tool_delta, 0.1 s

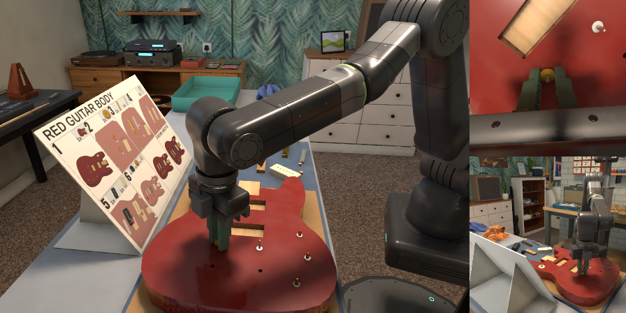R -29 399 432, 0 100 -1, 67 -1 -75, 16. Camera 471, 0 47 88, 100 0 0

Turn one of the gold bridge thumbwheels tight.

R500500500500500500515
